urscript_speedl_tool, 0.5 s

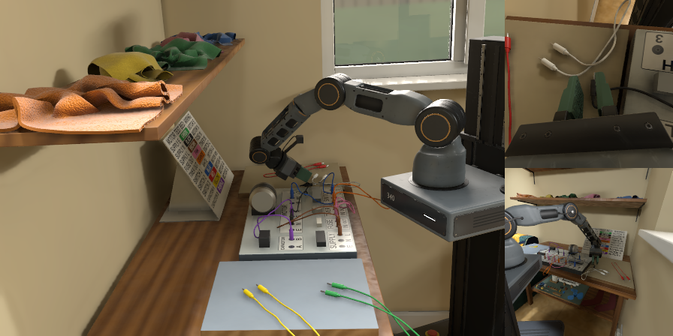R 141 613 1792, 79 58 20, 26 -1 -97, 20. Base. Camera 676, -2 31 95, 100 6 0

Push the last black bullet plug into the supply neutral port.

speedl(in_tool([0.000, 0.002, 0.000, -0.09, 0.07, 0.06]), a=5)
rq_move(200)
set_base([0.000, 0.000, 0.000])
